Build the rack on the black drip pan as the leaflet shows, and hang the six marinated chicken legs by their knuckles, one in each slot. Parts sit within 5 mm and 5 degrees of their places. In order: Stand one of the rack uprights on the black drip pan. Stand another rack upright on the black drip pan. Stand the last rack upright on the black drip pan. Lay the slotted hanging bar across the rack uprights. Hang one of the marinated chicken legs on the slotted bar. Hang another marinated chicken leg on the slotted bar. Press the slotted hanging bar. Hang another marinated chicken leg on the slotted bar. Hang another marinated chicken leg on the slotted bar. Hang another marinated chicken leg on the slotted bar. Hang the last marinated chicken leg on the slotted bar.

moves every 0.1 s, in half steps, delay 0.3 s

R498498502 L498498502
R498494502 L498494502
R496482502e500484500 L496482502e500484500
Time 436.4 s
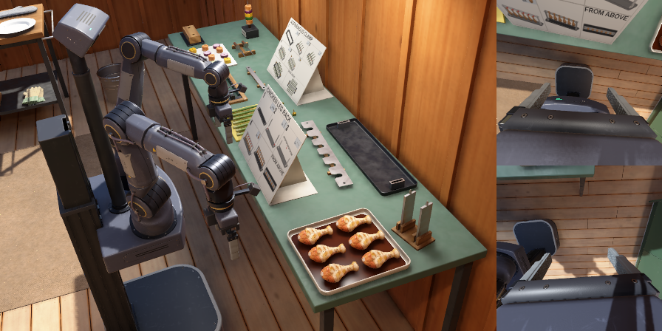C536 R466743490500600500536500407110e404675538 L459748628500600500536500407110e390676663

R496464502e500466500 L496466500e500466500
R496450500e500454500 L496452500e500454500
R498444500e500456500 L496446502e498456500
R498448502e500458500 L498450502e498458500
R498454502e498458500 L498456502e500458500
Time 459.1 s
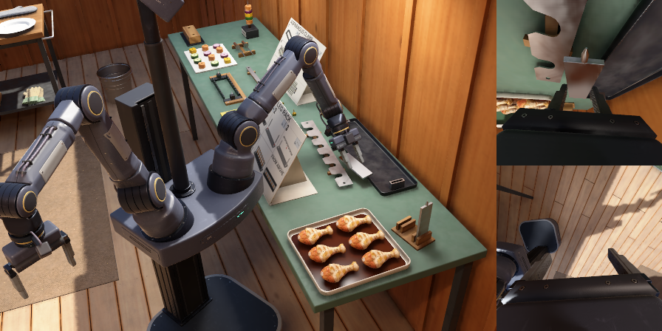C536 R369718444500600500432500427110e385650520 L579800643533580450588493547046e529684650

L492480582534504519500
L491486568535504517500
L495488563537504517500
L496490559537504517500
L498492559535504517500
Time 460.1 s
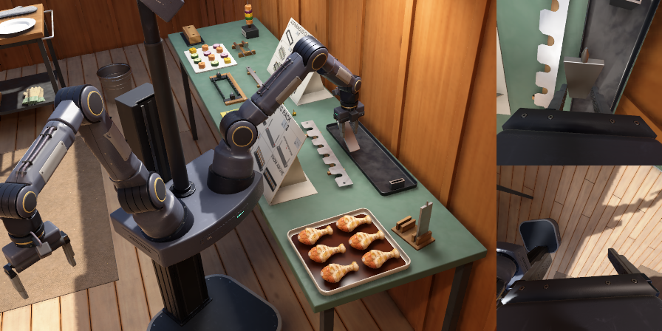C536 R369718444500600500432500427110e385650520 L577790681501600506593496537046e536681634

L505482590535504515500
L504482592537504515500
L503482589537504515500
L502484585538504513500
L501486572536504513500
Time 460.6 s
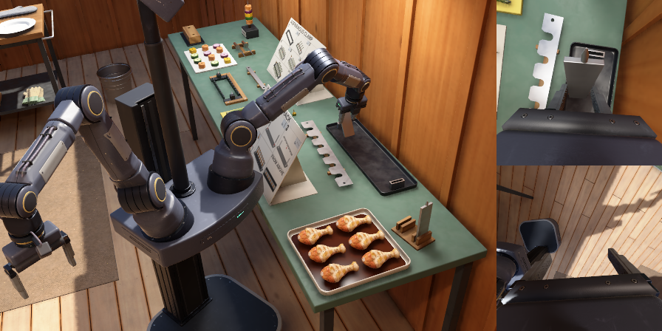C536 R369718444500600500432500427110e385650520 L579787704488592538594498534046e544691630

L500490558534504513500
L499494537527504509500
L499496520517502506500
hold
L498498501504500501500
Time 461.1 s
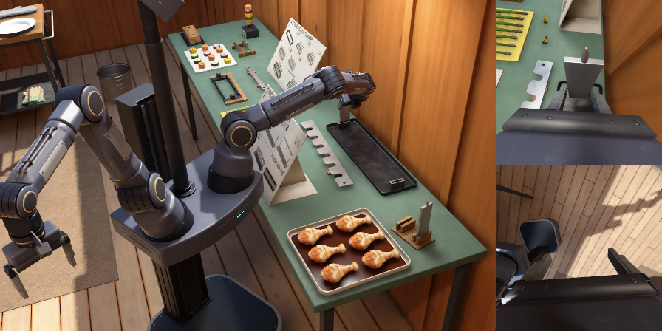C536 R370718444500600500432500427110e385650520 L580783724480573565595500530046e551706628

hold
hold
hold
hold
L496496499
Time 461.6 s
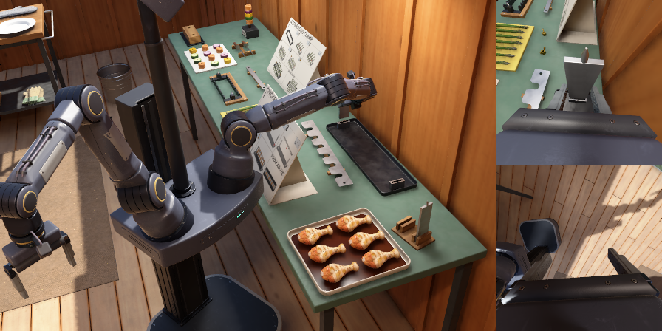C536 R370718444500600500432500427110e385650520 L580783726478567571596500529046e553710626

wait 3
L500510500
L500522502502500500500
L500528502
L500526502502500500500
L498528501
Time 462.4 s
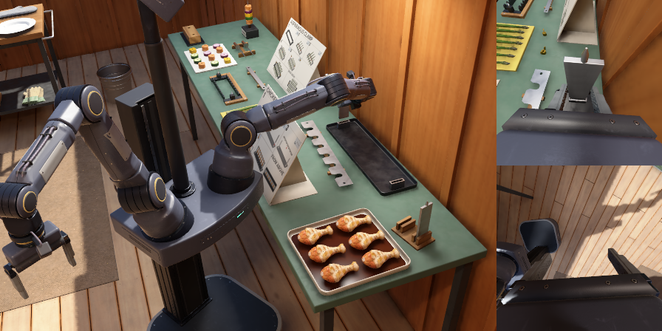C536 R369718444500600500432500427110e385650520 L580784726478567571596500529046e553710626

L498532500
L498534500
L498530500500500500528
L498518500
L498506500
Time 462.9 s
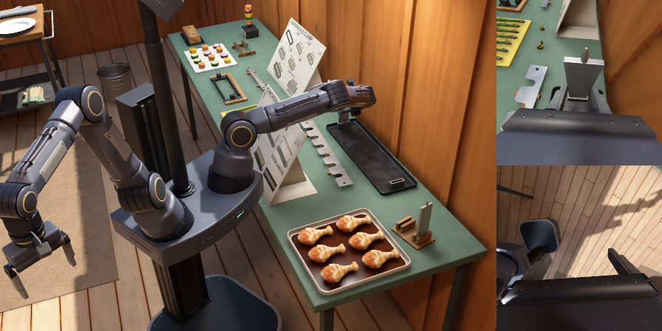C536 R370718444500600500432500427110e385650520 L580792727478566572596500529046e554717627

hold
hold
hold
hold
hold
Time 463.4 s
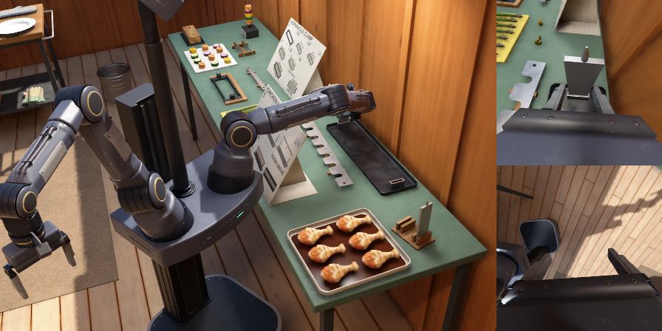C536 R369718444500600500432500427110e385650520 L580796727478566572596500529059e554721628

hold
hold
L501486488
L506474475
L512458458
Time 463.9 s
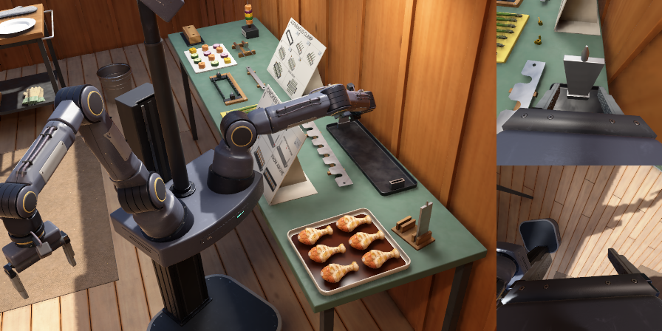C536 R370718444500600500432500427110e385650520 L580796727478566572596500529074e554721628

L516448444
L518442434e496446452
L520444429500502500500
L521460415498512500500
L521480400496520501465
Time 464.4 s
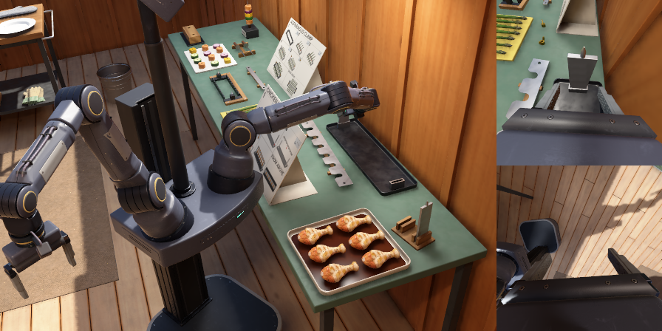C536 R370718444500600500432500427110e385650520 L583789719478566572596500529074e555714620

L521490392496524501500
L520488396496524499500
L520484394494524499500
L519480391494524499500
L516478395494524501500
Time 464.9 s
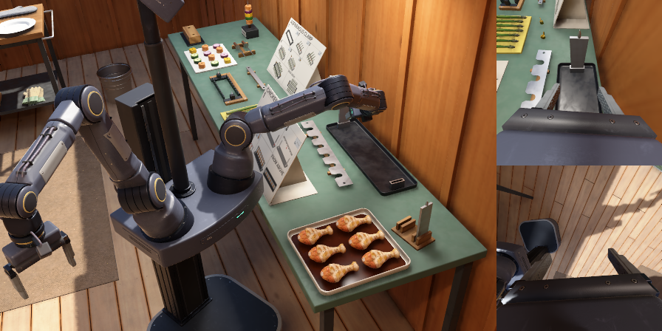C536 R370718444500600500432500427110e385650520 L588780695487567573599500517074e551700603

L516474395494524501500
L515470397494524501500
L515470397496524501500
L516468395496526501500
L514466394494526501500
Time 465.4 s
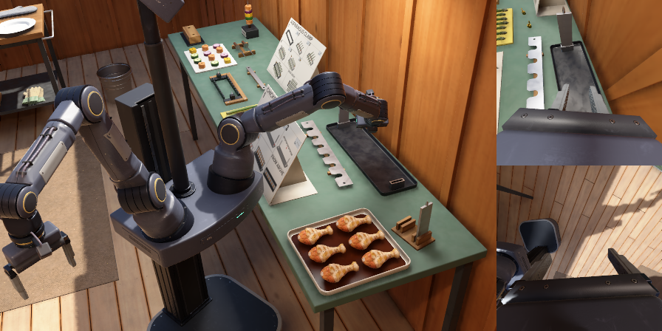C536 R370718444500600500432500427110e385650520 L593775666504571570600500494039e542687585

L513466396493526502500
L514468394495526503500
L514472394495526503500
L512474392495526503500
L514476394493526502500
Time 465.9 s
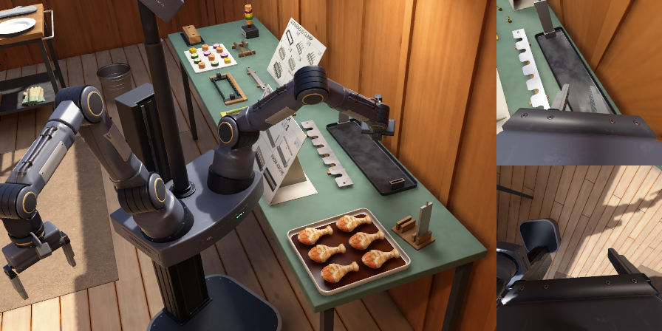C536 R369718444500600500432500427110e385650520 L597767638519575564596500471039e529676575

L514480394494526501500
L515486390495526503500
L515490390495526503500
L515496390495526503500
L515502390495526503500e495504486
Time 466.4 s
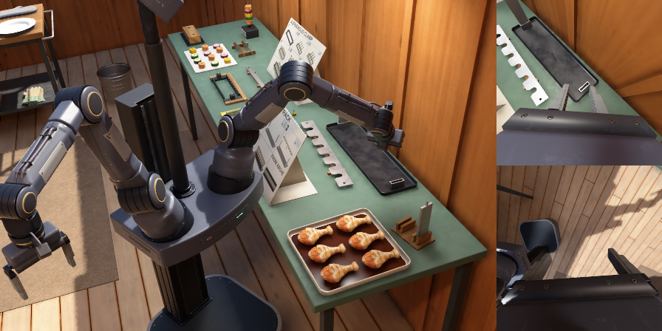C536 R369718444500600500432500427110e385650520 L601760610532578554586500449039e518670570

L515508388495524503500
L517512391495524503500
L517518391497524503500
L516524393497524503500
L517530399497522503500
